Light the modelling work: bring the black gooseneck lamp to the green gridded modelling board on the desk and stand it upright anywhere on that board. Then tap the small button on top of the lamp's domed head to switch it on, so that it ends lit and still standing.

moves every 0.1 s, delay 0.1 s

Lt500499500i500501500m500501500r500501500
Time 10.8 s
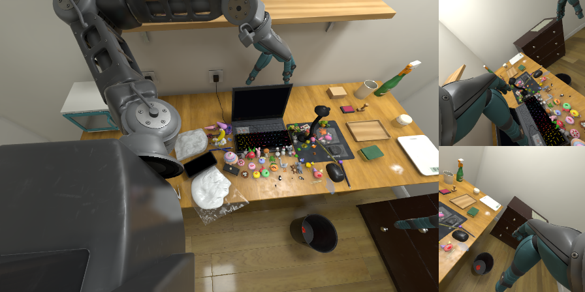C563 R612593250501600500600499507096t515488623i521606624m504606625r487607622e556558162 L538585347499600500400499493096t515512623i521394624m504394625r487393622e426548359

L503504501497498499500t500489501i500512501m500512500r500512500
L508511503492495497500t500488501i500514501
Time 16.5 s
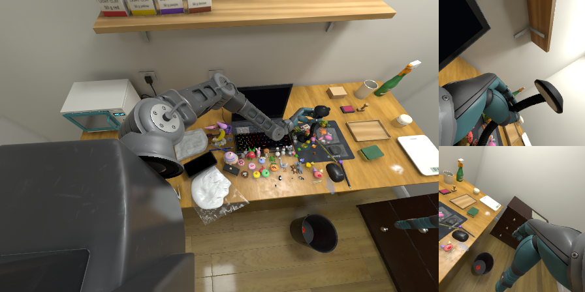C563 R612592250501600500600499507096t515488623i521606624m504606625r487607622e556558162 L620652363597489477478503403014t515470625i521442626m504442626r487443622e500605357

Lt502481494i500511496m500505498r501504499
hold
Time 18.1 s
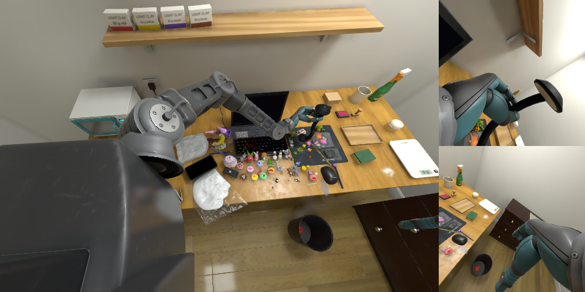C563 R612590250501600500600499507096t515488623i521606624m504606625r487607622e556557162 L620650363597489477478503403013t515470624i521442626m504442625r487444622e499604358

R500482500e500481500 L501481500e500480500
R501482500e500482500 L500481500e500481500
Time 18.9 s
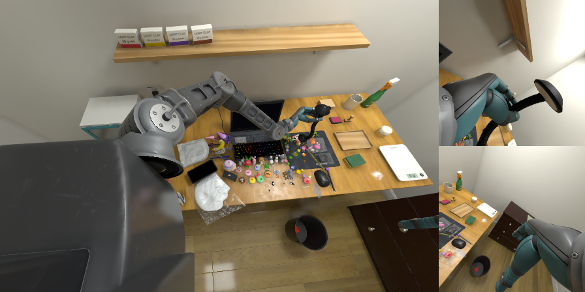C563 R612591250501600500600499507096t515488623i521606624m504606625r487607622e556558162 L620650363597489477478503403013t515470624i521442626m504442625r487444622e499605358

R500487500e500484499 L501487500e502484497
Le502491497
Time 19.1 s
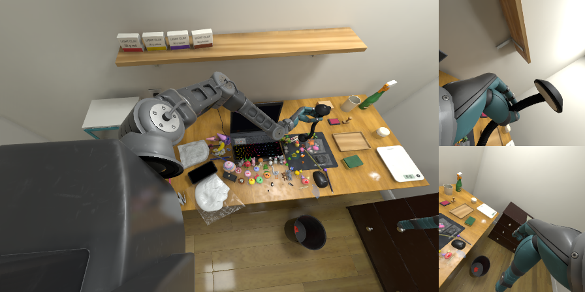C563 R612591250501600500600499507096t515488623i521606624m504606625r487607622e556558162 L620650364597489477478503403013t515470624i521442625m504442625r487444622e499605358

hold
hold
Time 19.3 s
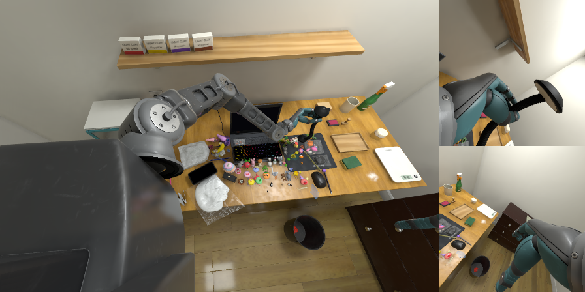C563 R612593250501600500600499507096t515488623i521606624m504606625r487607622e556558162 L620652363597489477478503403013t515470624i521442625m504442625r487444622e500605357

L500498501
hold
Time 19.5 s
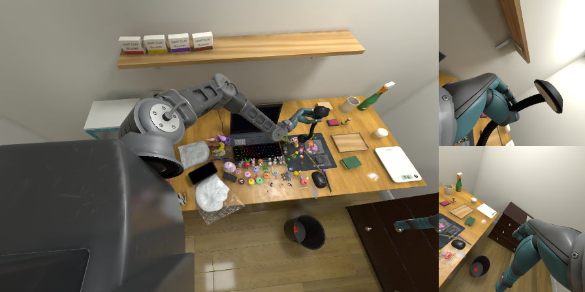C563 R612593250501600500600499507096t515488623i521606624m504606625r487607622e556558162 L620652363597490477478503403013t515470624i521442625m504442625r487444622e500605357

hold
B498500500
B494500500
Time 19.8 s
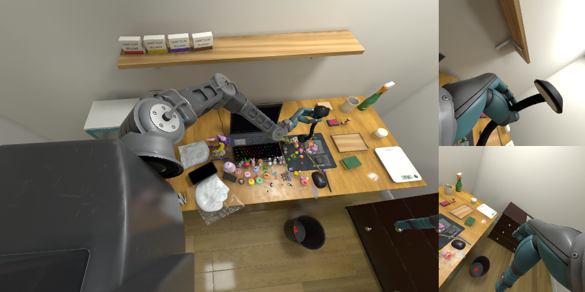C563 R612593250501600500600499507096t515488623i521606624m504606625r487607622e556558162 L620652363597489477478503403013t515470624i521442625m504442625r487444622e500605357

B487500500
B479499500
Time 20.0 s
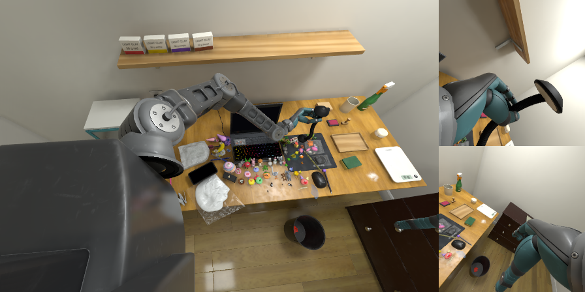C563 R613593250501600500600499507096t515488623i521606624m504606625r487607622e556558162 L620652363597489477478503403013t515470624i521442625m504442625r487444622e500605357

B472499500
B465499500
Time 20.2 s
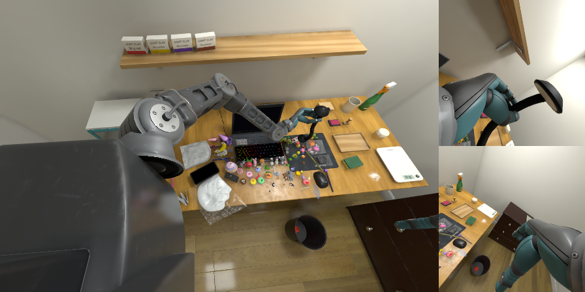C563 R613592250501600500600499507096t515488623i521606624m504606625r487607622e556558162 L620652363597489477478503403013t515470624i521442625m504442625r487444622e500605357

B459499499
B453499499
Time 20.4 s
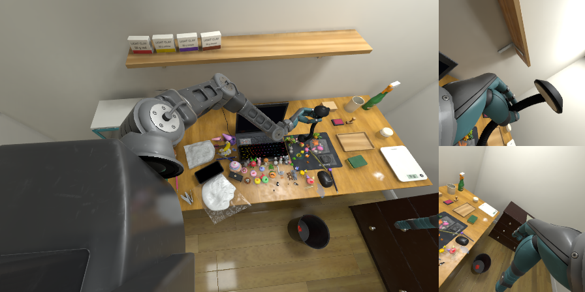C563 R612593250501600500600499507096t515488623i521606624m504606625r487607622e556558162 L620652363597489477478503403013t515470624i521442625m504442625r487443622e500605357

B448499499
B443498500
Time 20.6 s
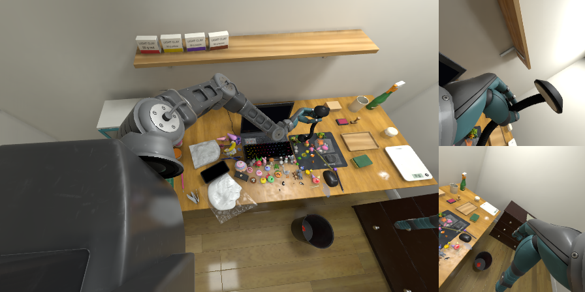C563 R612593250501600500600499507096t515488623i521606624m504606625r487607622e556558162 L620652363597489477478503403013t515470624i521442625m504442625r487443622e500605357

B438498500
B433498499
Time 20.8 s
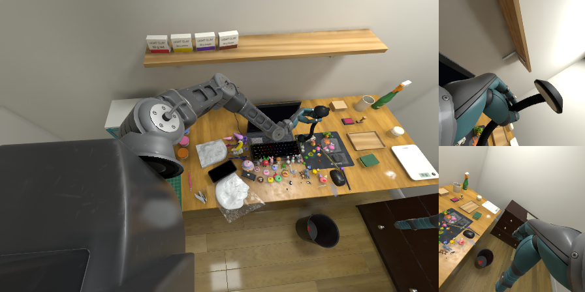C563 R612593250501600500600499507096t515488623i521606624m504606625r487607622e553558162 L620652363597489477478503403013t515470624i521442625m504442625r487443622e497605357

B430498499
B427498499
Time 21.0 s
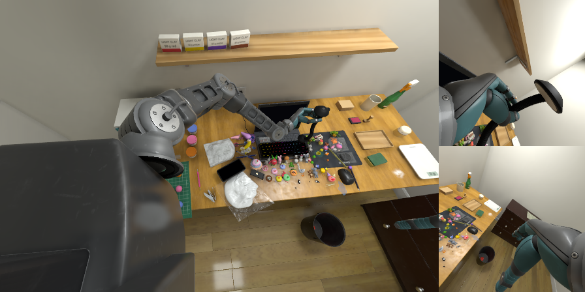C563 R612593250501600500600499507096t515488623i521606624m504606625r487607622e553558162 L620652363597489477478503403013t515470624i521442625m504442625r487443622e497605356

B424498500
B422498499
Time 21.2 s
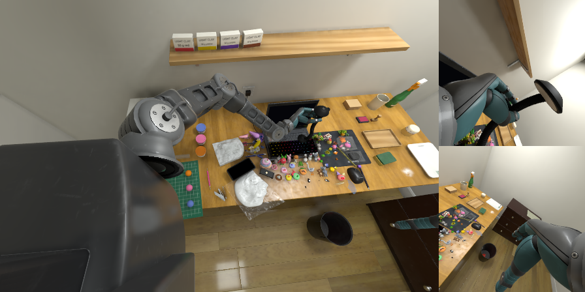C563 R612593250501600500600499507096t515488623i521606624m504606625r487607622e556558162 L620652363597489477478503403013t515470624i521442625m504442625r487443622e500605357

B421498499
B421498499
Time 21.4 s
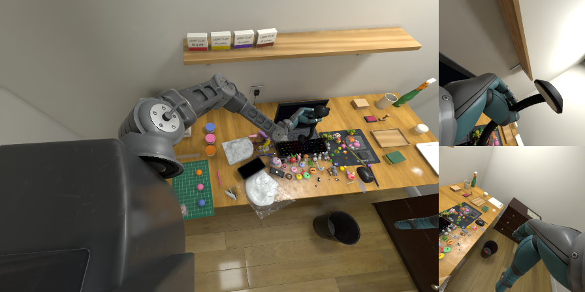C563 R612593250501600500600499507096t515488623i521606624m504606625r487607622e552558162 L620652363597489477478503403013t515470624i521442625m504442625r487444622e496605356

B421497500
B422497500
